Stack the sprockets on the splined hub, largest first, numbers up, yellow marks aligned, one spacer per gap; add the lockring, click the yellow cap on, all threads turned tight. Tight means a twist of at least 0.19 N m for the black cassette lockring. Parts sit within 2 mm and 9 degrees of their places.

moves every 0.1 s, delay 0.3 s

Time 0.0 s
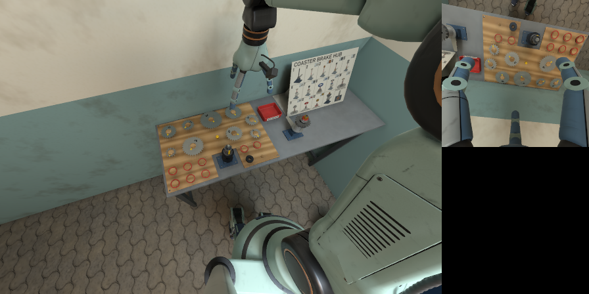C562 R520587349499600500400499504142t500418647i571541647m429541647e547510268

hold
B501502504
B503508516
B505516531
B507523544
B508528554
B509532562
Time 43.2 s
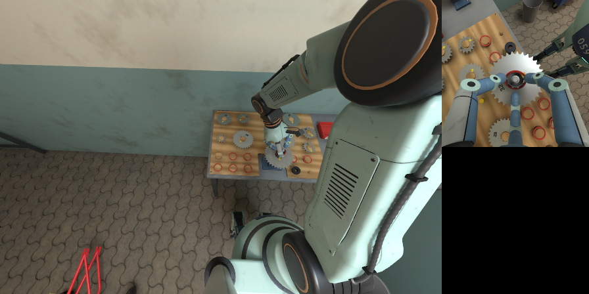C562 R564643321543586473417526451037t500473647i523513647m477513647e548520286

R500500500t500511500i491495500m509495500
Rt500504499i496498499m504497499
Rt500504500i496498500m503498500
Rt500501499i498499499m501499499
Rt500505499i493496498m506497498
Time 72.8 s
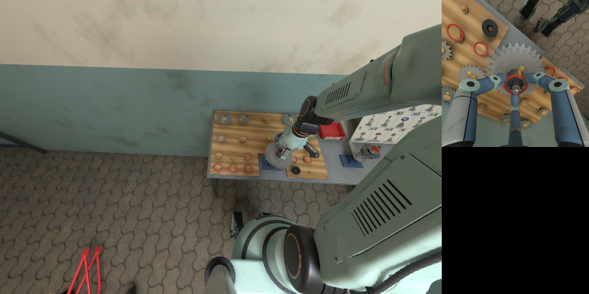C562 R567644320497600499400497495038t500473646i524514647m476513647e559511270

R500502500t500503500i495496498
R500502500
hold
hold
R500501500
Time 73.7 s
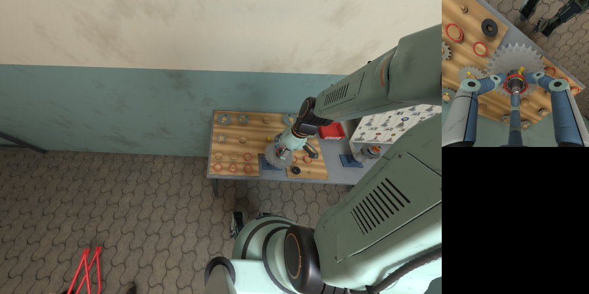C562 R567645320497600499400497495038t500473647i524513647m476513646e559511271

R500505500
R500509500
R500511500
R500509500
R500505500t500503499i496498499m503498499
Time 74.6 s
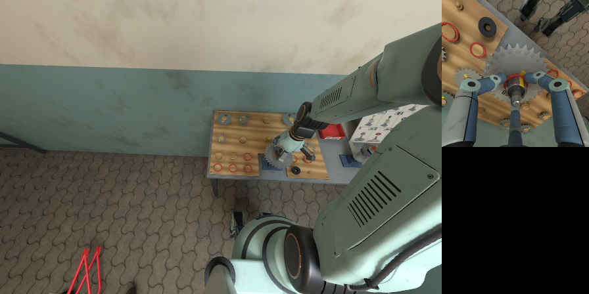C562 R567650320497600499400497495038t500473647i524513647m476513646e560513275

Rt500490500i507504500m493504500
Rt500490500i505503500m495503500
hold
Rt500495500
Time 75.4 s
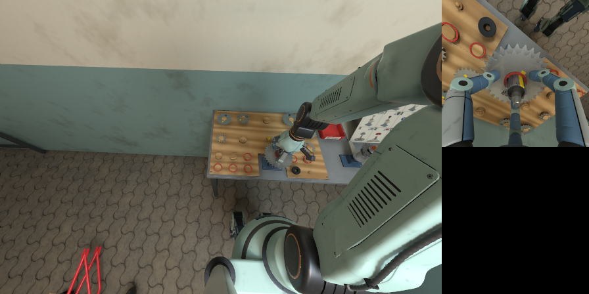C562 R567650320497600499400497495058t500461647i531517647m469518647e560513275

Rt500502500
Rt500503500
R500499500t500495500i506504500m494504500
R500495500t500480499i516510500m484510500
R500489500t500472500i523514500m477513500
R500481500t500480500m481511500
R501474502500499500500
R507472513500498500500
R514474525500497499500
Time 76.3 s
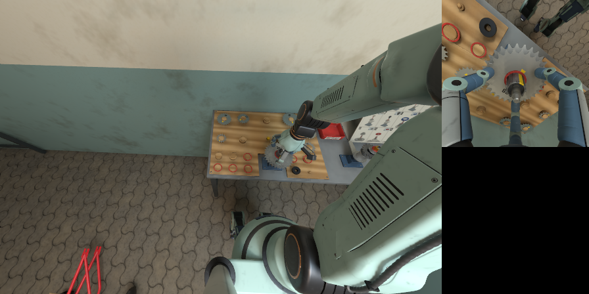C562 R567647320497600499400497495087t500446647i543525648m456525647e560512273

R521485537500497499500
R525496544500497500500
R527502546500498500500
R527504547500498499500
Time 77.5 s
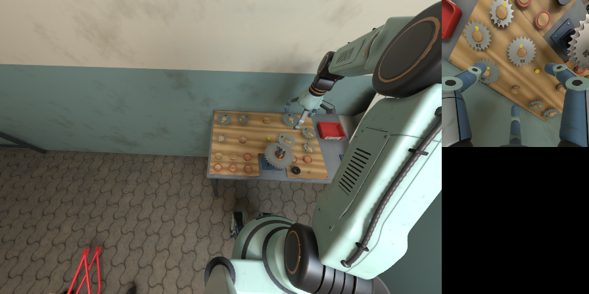C562 R592640365498600499401498484110t500437647i555532647m445532647e571530296

R516541528501498499500
R511545521501498499500
R506539512502498499500
R502531504
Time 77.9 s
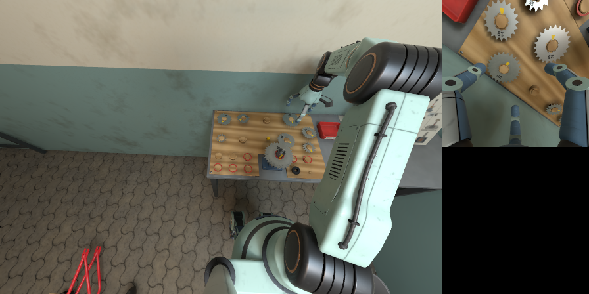C562 R602651382498600499402498479110t500437647i555532647m445532647e578548309

R500521501
R499513500
R500506500
hold
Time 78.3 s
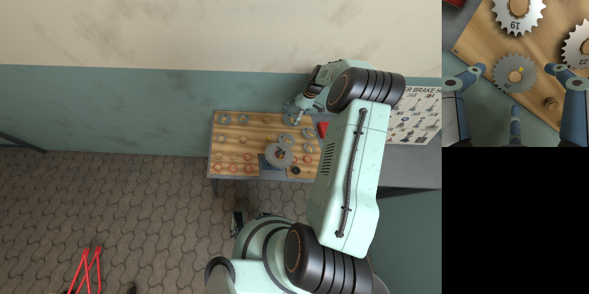C562 R605667388499600500403499477110t500437647i555532647m445532647e581562316

R500501500
hold
hold
R499505501
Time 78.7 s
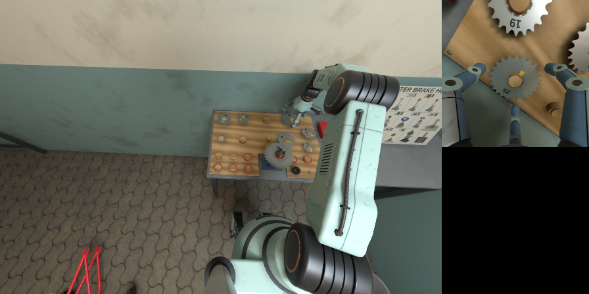C562 R605671388499600500403500477110t500437647i555532647m445532647e581564317

R498510503
R498512503
R499509501
R500505500
hold
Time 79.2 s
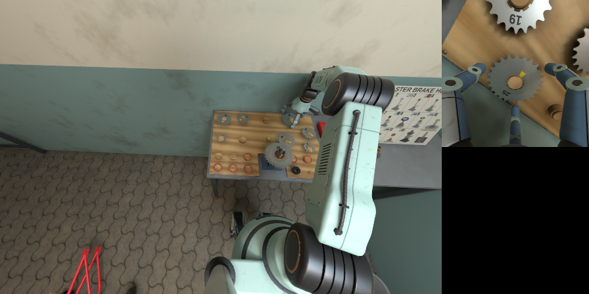C562 R604674389499600500403499477110t500437647i555532647m445532647e581566317

hold
Rt500508500i497498500m504498500
Rm508496500
Ri497498500m503498500
Rt500497500i497498500m503498500
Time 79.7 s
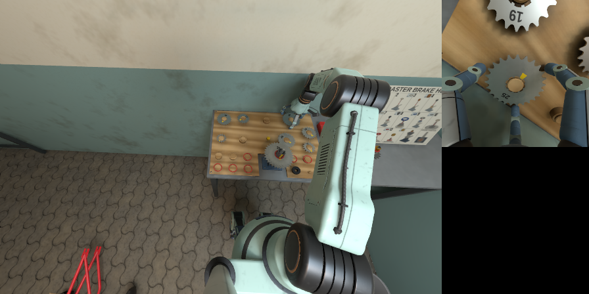C562 R604676389499600500403500477110t500437647i555532647m445532647e581568318

Ri496498500m503498500
Rt500497500i499500500m501500500
Rt500503500i495498500m505497500
Ri496498500
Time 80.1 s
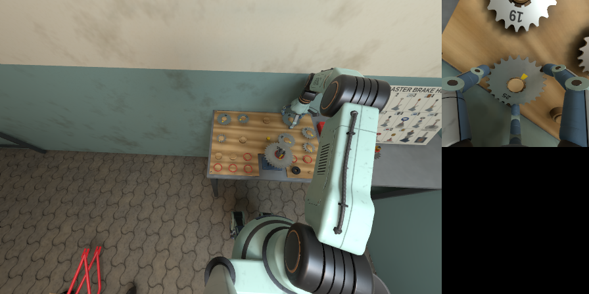C562 R604676389499600500403500477101t500443647i552530647m450529647e581568318

Rt500505500i494497500m506496500
Rt500505500i495496500
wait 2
R500498500t500508500i491494500m510495499
R500494500i490494500m511495499
R500487500i489494500
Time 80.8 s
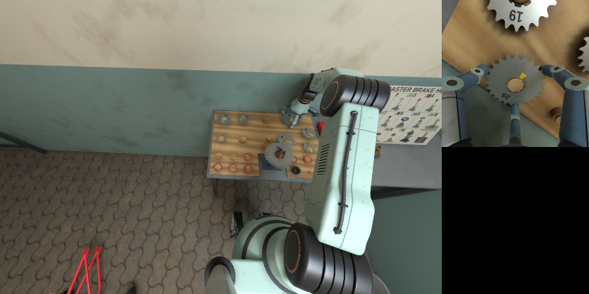C562 R604676389499600500403500477098t500442647i550529647m452527647e581568318

R500479499t500508500m509495500
R500465499499501500500
R498454497499502500500
R494452490500503500500
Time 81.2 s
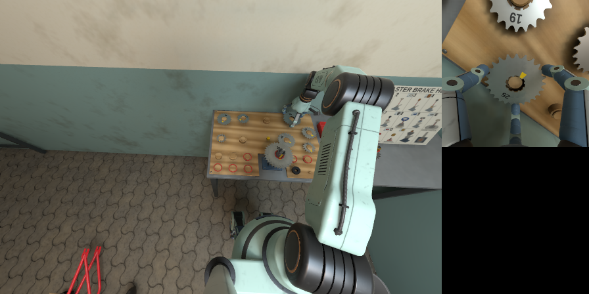C562 R604672389499600500403500477097t500442647i550529647m454527647e581566317

R489454481500503500500
R484461472499503500500
R481467466499503500500
R478474462500503500500
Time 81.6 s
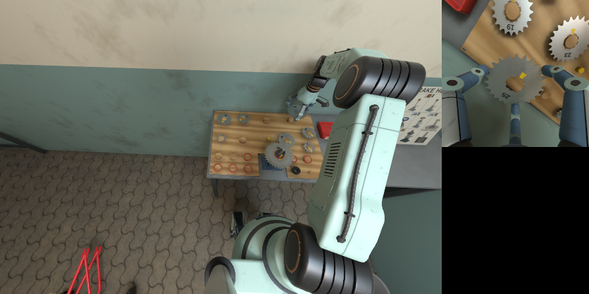C562 R603653386500600500402500480097t500442647i549529647m453527647e579554312

R476479458500503501500
R475485456499503501500
R475489456
R475492456499502500500
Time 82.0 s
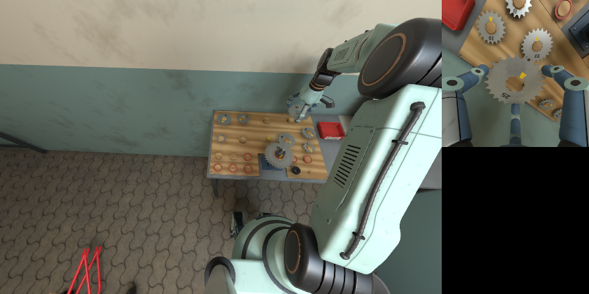C562 R594640371500600501401500485097t500442647i549529647m453527647e573535300

R475494455499503500500
R475496455499503500500
R474497455499503501500
R474498455499503501500
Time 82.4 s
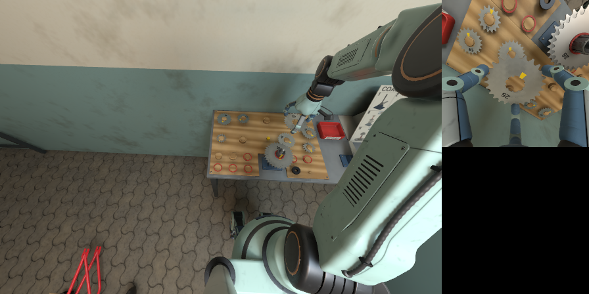C562 R584636351500600501401500489097t500442647i549529647m453527647e566521286

R475501456499503500500i490493500
R478508461499503500500
R482515468499502501500
R490519481
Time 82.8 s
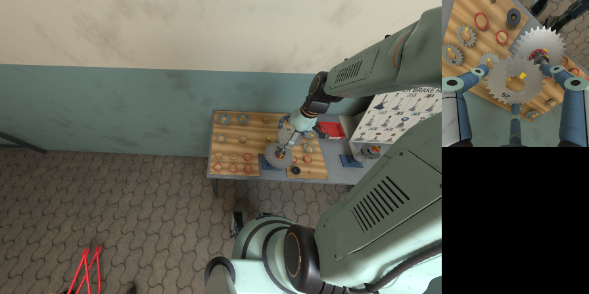C562 R573634332500600501400500493097t500442647i549529647m453527647e560512272

R496518494
R499513500
R500507501
hold
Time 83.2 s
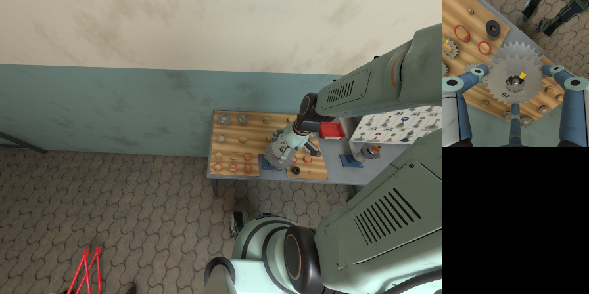C562 R567641320500600500400500495097t500442647i549529647m453527647e558509266

hold
hold
R500501500500501500500
R500502500
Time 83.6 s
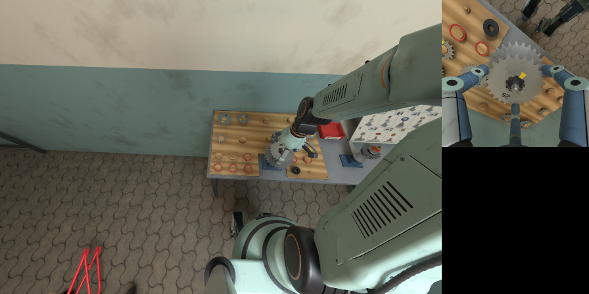C562 R567644320499600500400499495097t500442647i549529647m453527647e558511270

R500502500
R500502500
hold
hold
hold
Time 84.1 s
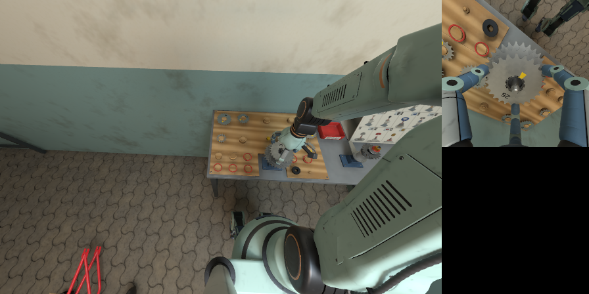C562 R567644320499600500400499496097t500442647i549529647m453527647e559511270

R500502500
R500504501
R500504501
R500503500
hold
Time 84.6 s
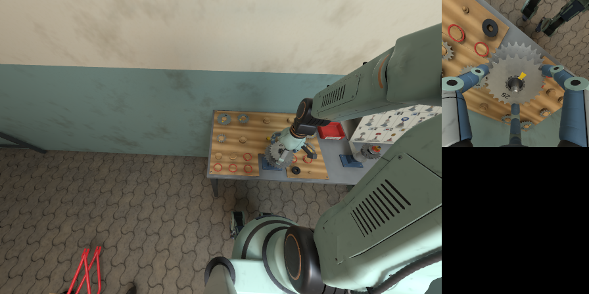C562 R567645320500600500400500496097t500442647i549528647m453527647e559511271

hold
hold
R500501500
R500503501
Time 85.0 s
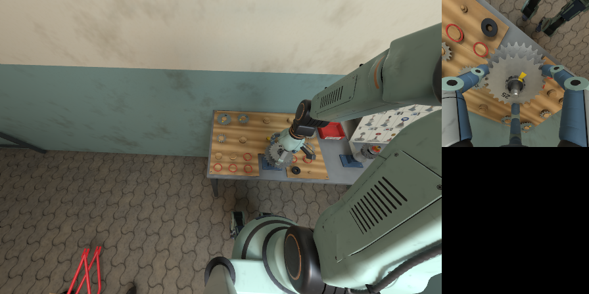C562 R567647320499600500400499496097t500442647i550528647m454527647e559512272

R500506501
R500508500
R500506500
R500504500t500506500i492495500m506496500
Rt500502500i497498500m502499500
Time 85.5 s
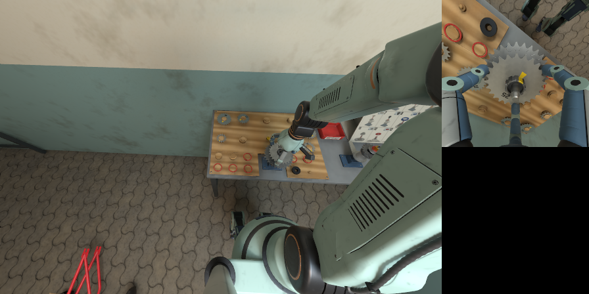C562 R567649321500600500400499496097t500442647i550528647m454527647e559512274

Rt500499500i501501500m499501500
Rt500497500i503502500m497502500
Rt500495500i504502500m496502500
Rt500494500i506504500m491505500
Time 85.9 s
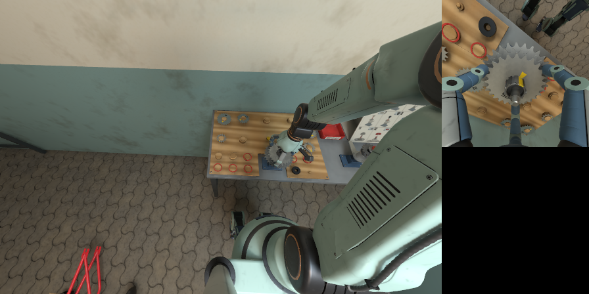C562 R567650321500600500400500496098t500441647i550529647m453527647e559513275

Rt500496500i503502500m493504500
Rt500499500
hold
hold
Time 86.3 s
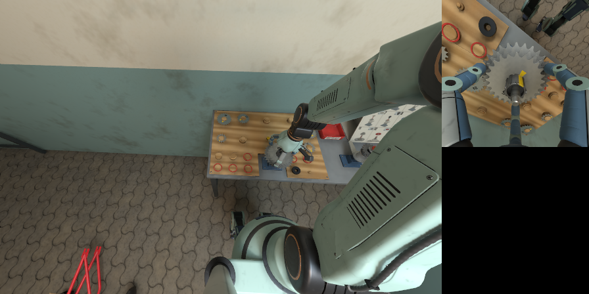C562 R567650321500600500400500496110t500436647i555532647m447531647e559513275

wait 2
R500495500
R500489500t500508500i496497500m504497500
R500481500t500514500i490494500m509494500
R498475500
R488471499t500507500i490495500m509495500
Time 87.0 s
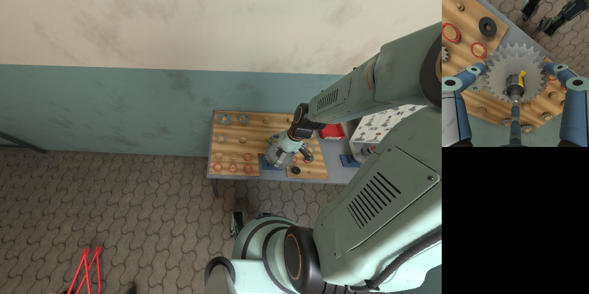C562 R567649320500600500400500496112t500436647i556532647m445532647e559513274

R475472498i490495500m510495500
R462482497t500502500i490494500m510495500
R453495496t500504500i490494500m510494500
R450503496t500509500i491495500m510494500
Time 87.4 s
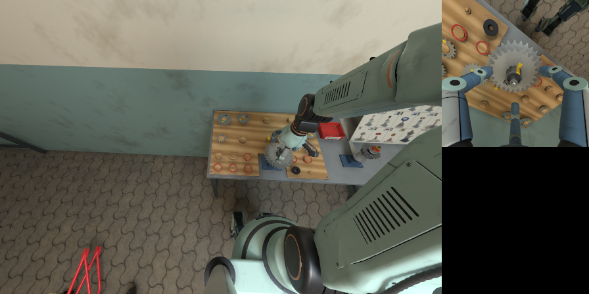C562 R565639320500600500400500496089t500449647i546526647m453527647e557509265

R449505496t500512500i495497500m505497500
R449507496t500508500i499499500m502499500
R449509496500499501500t500503499i493496498m506496498
R450512496t500504500i498499500m502499500
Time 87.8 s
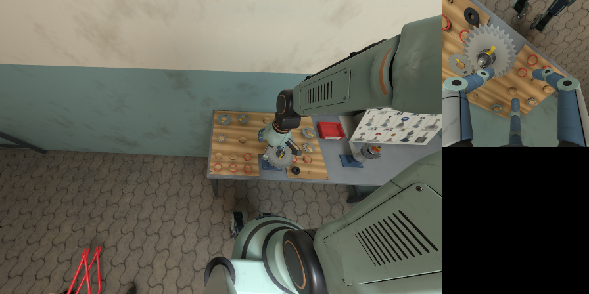C562 R546635319500600500400500496070t500453647i535520647m464521647e553507261

R451515496t500504499i495497499m505497499
R453519496t500503500i501501500m499501500
R454524496i501501500
R459531496
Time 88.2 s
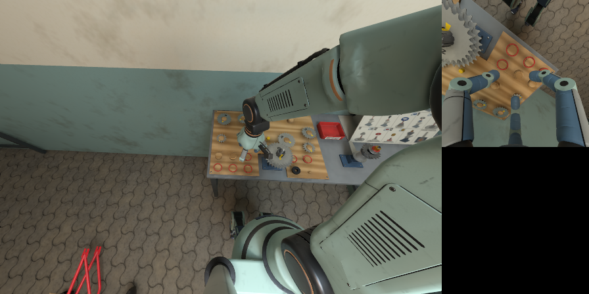C562 R524638317501600500400501496056t500461646i530517646m470517646e547509265

R465537497
R474542498500499502500
R481545498
R490539499
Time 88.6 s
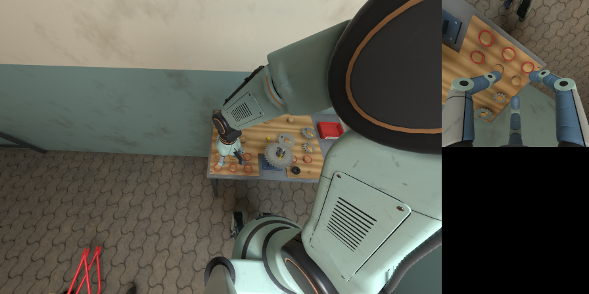C562 R505649315501600500400501496055t500464646i530518646m469518646e536515275

R497530499
R500520500
R500513500
R500506500
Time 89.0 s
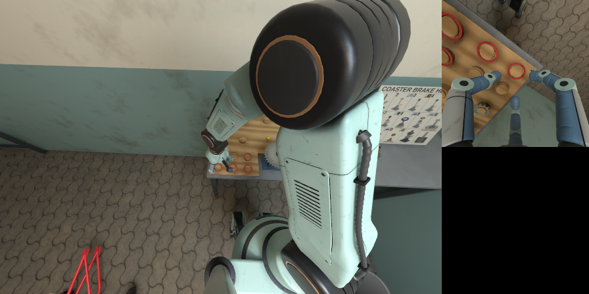C562 R497666314500600500400500495056t500464646i531518646m469518646e525525286

hold
hold
R501505498
R501510496
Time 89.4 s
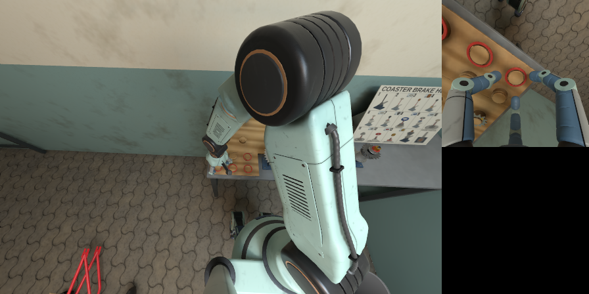C562 R496672314499600500400499495056t500464646i531518646m469518646e522530290

R500511497
R500510499
hold
hold
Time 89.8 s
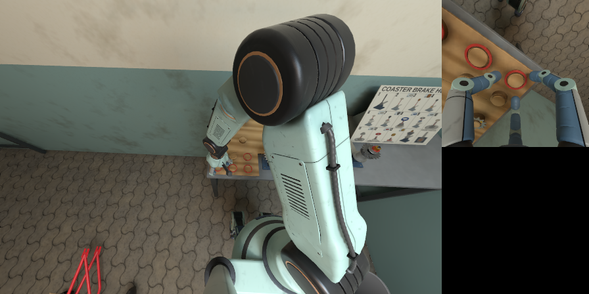C562 R497674313499600500400499495056t500464646i531518646m469518646e521531291

R500500500
Rt500511500i490494500m510494500
hold
Rt500511500i490494500m510494500
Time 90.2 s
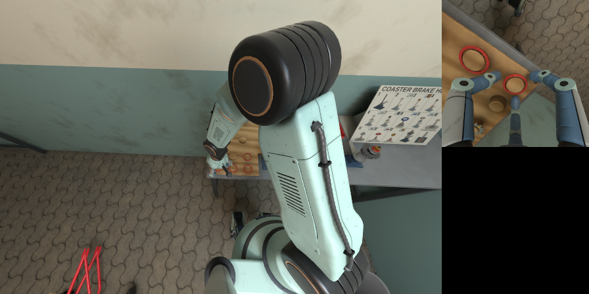C562 R497677313499600500400499495056t500464646i531518646m469518646e520533292

Rt500502499i497498499m503498499
Rt500502499i497498498m503498498
hold
Rm503499499
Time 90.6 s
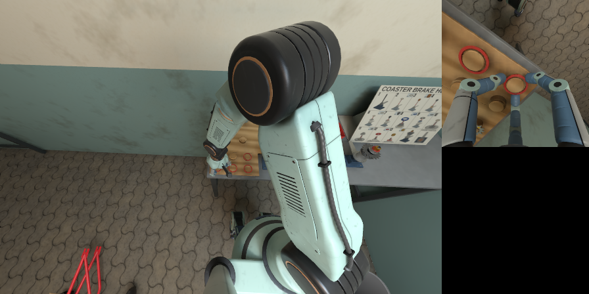C562 R497677313499600500400499495039t500473647i524514647m476514647e520533292

hold
hold
R500497500
R500494500
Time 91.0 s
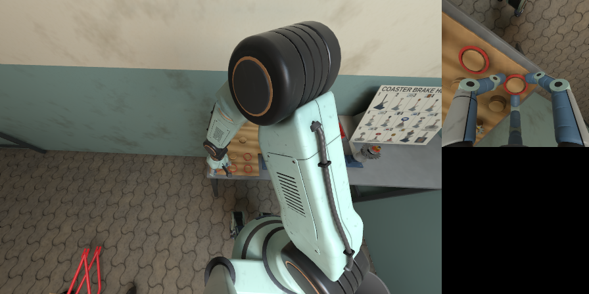C562 R497677313499600500400499495039t500473646i524514646m476514646e520533292

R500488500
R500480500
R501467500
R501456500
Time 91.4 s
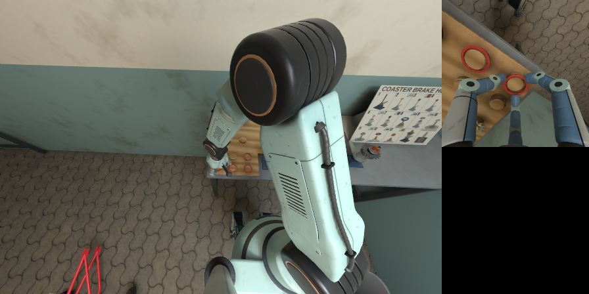C562 R497675312499600500400499495039t500473646i524514646m476514646e520532291

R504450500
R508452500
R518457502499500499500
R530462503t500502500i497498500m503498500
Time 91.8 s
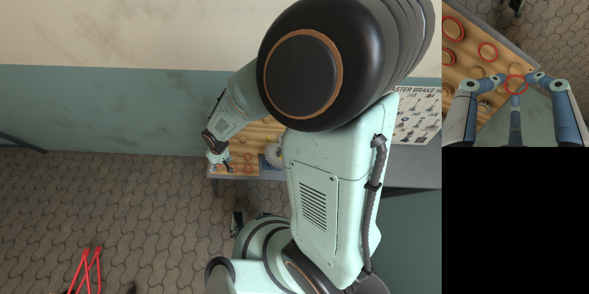C562 R497659313499600500400499495039t500473646i524514646m476514646e526523283

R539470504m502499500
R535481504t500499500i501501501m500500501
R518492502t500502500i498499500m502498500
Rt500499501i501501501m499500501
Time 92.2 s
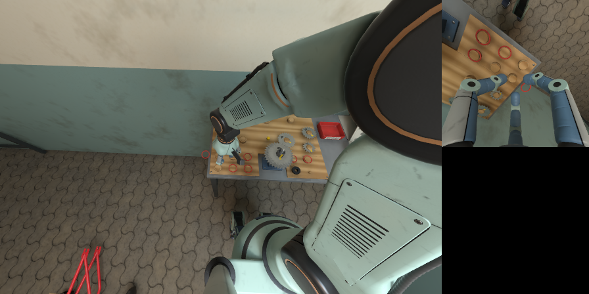C562 R507641313499600500400499495032t500475646i520512645m479512646e539512270

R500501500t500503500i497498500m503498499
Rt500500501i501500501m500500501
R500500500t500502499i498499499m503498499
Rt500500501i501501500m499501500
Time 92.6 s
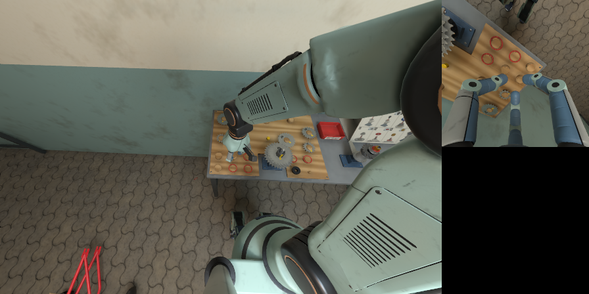C562 R514638314499600499400499495031t500476646i520512646m480511646e544509265

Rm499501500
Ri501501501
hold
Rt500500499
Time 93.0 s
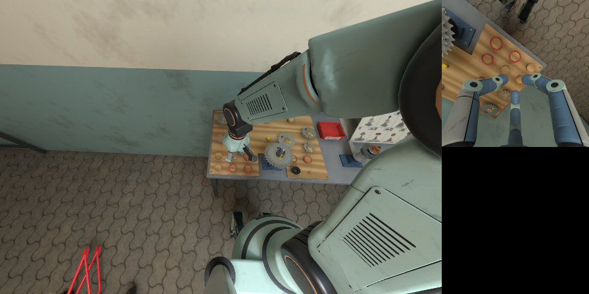C562 R514638314500600499400500495028t500477647i519511646m481511646e544510266

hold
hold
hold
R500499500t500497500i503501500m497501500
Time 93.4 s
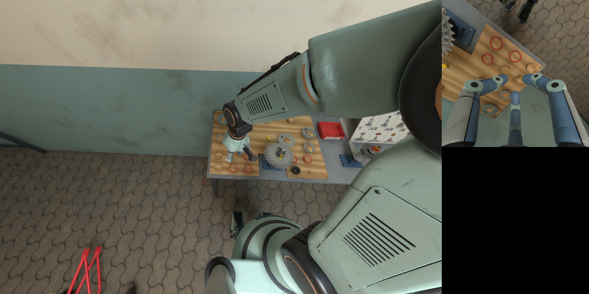C562 R514638314500600499400500495030t500477647i520512647m480512646e544510266

R500498500t500487500i511506500m489506500
R500497500
R500496500
R500496500
R500496500
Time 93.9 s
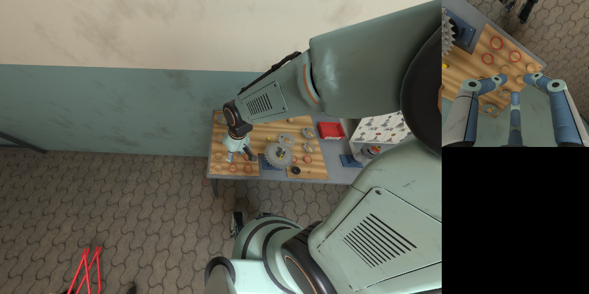C562 R514638314500600499400500495036t500473646i522513647m477513646e544509265

R500497500
hold
hold
hold
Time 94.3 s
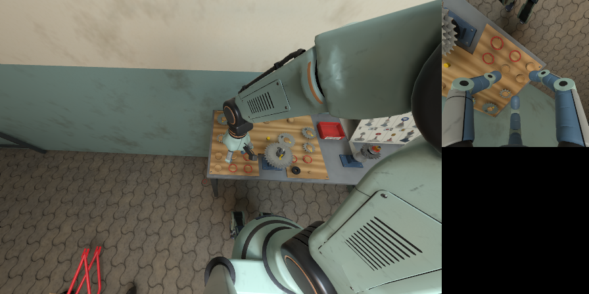C562 R514636314500600499400500495055t500464646i531518647m469517646e545509264

B500502500
B499505500
B498509500
B497513500
B496517500
